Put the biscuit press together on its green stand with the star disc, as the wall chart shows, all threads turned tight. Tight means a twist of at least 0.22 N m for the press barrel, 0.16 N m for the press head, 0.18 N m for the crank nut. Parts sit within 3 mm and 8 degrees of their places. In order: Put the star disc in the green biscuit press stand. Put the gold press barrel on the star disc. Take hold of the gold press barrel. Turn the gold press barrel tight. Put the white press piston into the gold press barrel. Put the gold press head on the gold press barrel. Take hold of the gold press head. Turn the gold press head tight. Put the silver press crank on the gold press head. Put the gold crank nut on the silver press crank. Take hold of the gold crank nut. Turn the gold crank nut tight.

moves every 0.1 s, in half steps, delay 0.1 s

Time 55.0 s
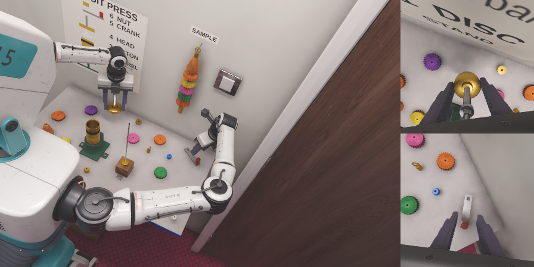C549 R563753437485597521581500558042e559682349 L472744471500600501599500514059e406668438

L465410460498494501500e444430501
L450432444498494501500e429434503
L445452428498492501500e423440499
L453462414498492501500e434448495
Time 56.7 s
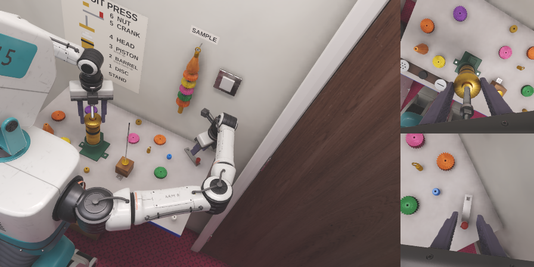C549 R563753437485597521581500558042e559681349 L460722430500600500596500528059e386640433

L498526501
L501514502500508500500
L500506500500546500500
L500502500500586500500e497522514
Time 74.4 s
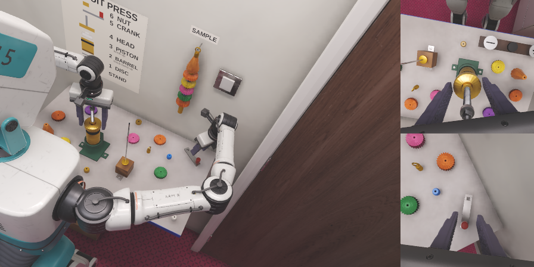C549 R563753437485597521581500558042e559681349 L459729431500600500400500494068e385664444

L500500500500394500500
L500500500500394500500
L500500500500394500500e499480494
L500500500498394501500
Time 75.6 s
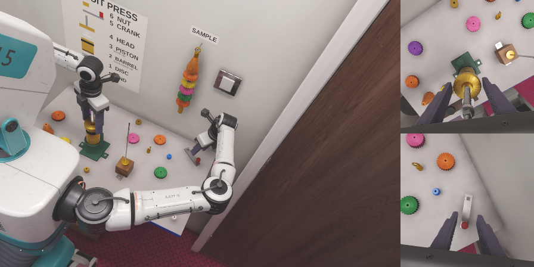C549 R563753437485597521581500558042e559681349 L459729431500600500572500431068e385651440

L500500500500394500500e503474486
L500498500500400500481
L500500500500438500500
L500502500500478500500
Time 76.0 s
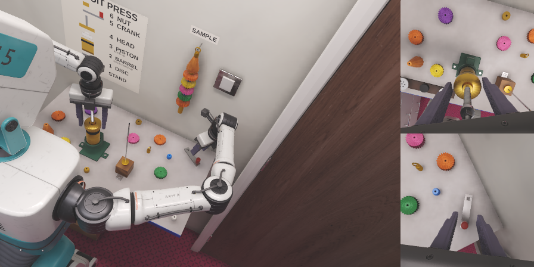C549 R563753437485597521581500558042e559681349 L459729431500600501599500512068e386645437

hold
hold
hold
hold
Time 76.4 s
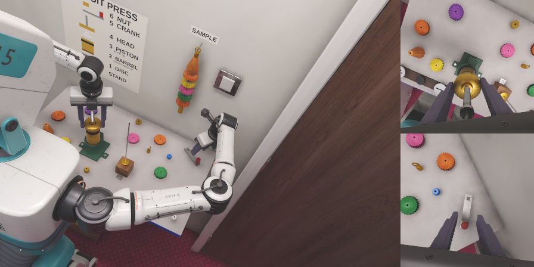C549 R563753437485597521581500558042e559681349 L459729431500600501598500521058e386645437

hold
L500498500500542500500e498508504
L500498500500584500500
L500498500498600501500e497524514
L500498500498600501500
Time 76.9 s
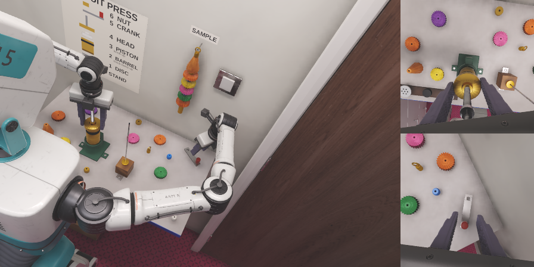C549 R563753437485597521581500558042e559682349 L459729431500600501600500490058e386647438

L500498500500600500500e497522511
L500498500500602500500
L500498500500602500500e496520509
L500498500500600500500
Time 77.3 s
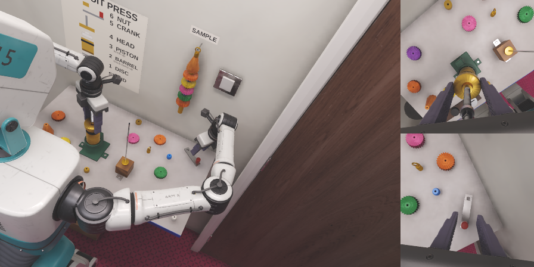C549 R563753437485597521581500558042e559682349 L459729431500600500558500418058e385653440

L500498500500600500500e498518508
L500498500500602500500
L500498500500602500500e497518507
L500498500500600500500
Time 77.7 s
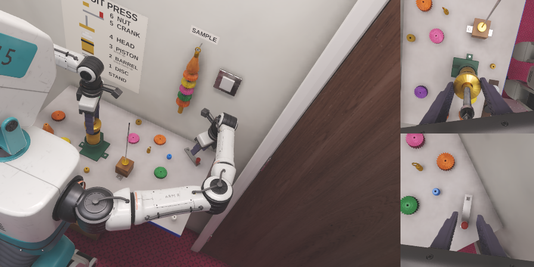C549 R563753437485597521581500558042e559681349 L459729431500600500485500401058e385657442

L500498500500600500500e499516505
L500498500500602500500
L500498500498602501500e500514504
L500498500498602501500
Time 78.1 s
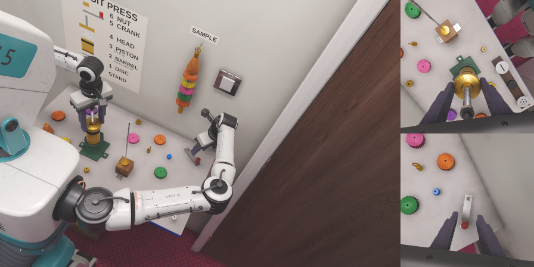C549 R563753437485597521581500558042e559681349 L459729431500600500421500439058e385661444

L500498500498600501500
L500498500500600500500e499512503
L500498500500602500500
L500498500500602500500
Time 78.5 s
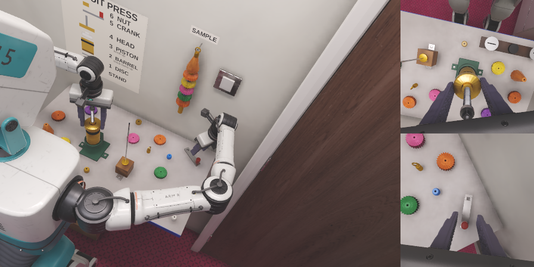C549 R563753437485597521581500558042e559681349 L459729431500600500401500511058e385664444

L500498500500600500500e501510502
L500498500500594500500
L500498500500566500500
L500498500500536500500
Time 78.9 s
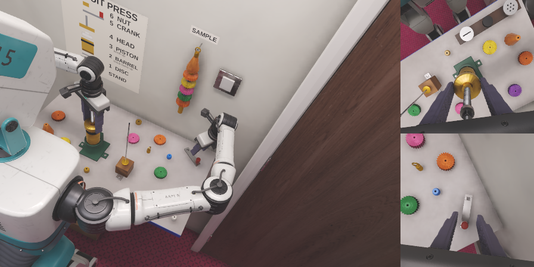C549 R563753437485597521581500558042e559682349 L459729431500600500431500572058e386667445

L500498500500518500500
L500498500500510500500
L500498500500508500500
L500498500500506500500
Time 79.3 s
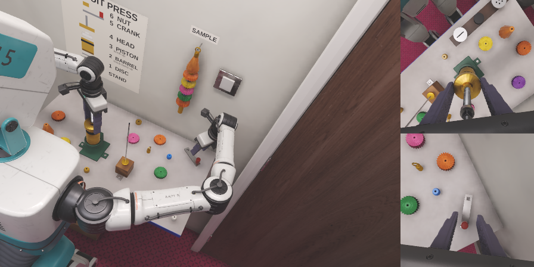C549 R563753437485597521581500558042e559681349 L459730431500600500440500580058e386668445

L500498500500506500500
L500498500500508500500
L500498500500508500500
L500498500500508500500
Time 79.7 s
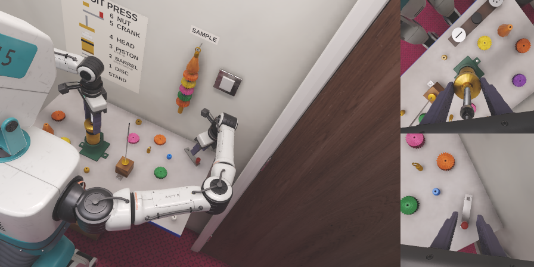C549 R563753437485597521581500558042e559682349 L459730431500600500443500582058e386668445

L500498500500508500500
L500498500500508500500
L500498500500508500500
L500498500500508500500
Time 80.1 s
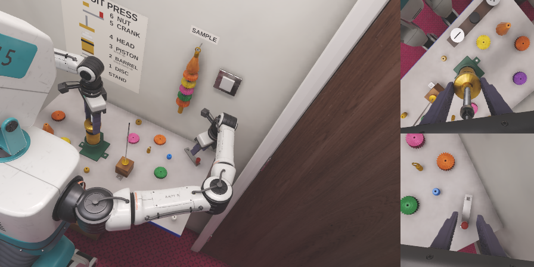C549 R563753437485597521581500558042e559682349 L459730431500600500447500585058e386669445

L500500500500500500500
hold
hold
hold
hold
L500500500500498500514
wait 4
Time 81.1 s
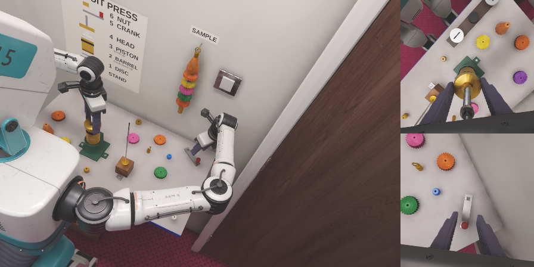C549 R563753437485597521581500558042e559682349 L459730431500600500448500585062e386669445

L500500500500500500500
hold
hold
L500476500
L495454496
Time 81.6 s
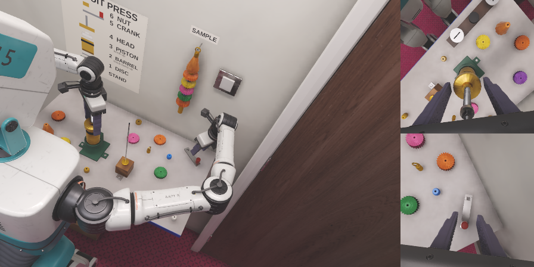C549 R563753437485597521581500558042e559682349 L459729431500600500447500585072e386669445

L469458475500498500500
L435478457500496500500
L413500468500492500500e423494508
L408518494500490500500
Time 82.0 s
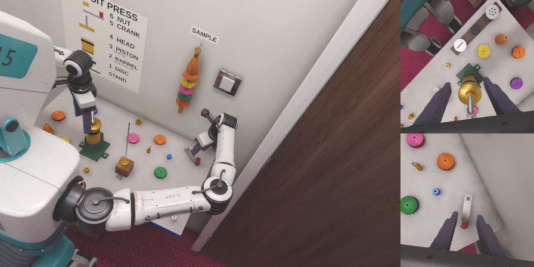C549 R563753437485597521581500558042e559682349 L450722425500600501446500584072e380665445

L415528530498490501500
R498504501 L426530560498492501500
R494526506 L435530578499492503500
R490550511500502500500 L441530584499490503500
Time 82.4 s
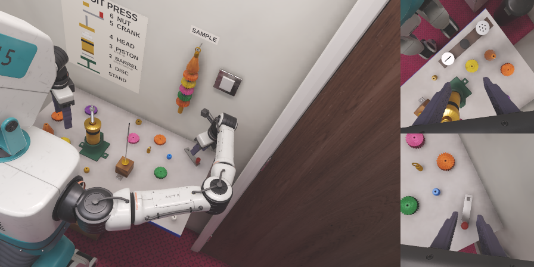C549 R563754437485597521581500558042e559682349 L433728433501600500440500580072e361669446

R491562512 L445528587498490501500e437518489
R493560509 L447528583500490500500
R498544504 L455522569503490501500
R500526500500500500470 L466518553501492502500
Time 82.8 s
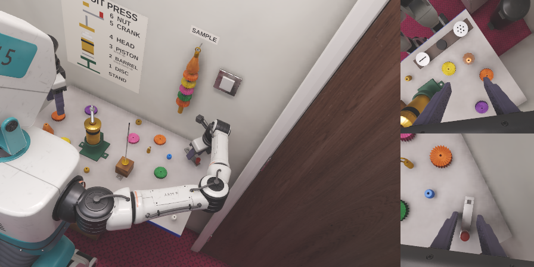C549 R561766439485597521582500558042e558686352 L420734451500600499434501575072e347674444

R500510500 L480510533501494502500
L488506519
R500500500 L496502509502498499500
L499500503
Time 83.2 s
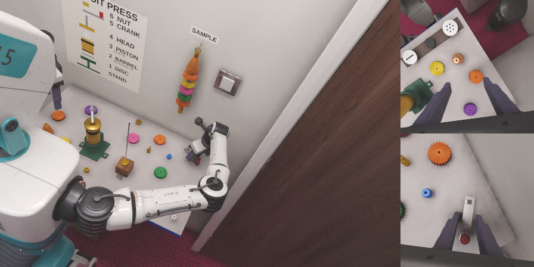C549 R561769439485597521582500558025e557687353 L416736458500600500431500573072e343676443

hold
hold
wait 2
R501474497
R502444496500498500500
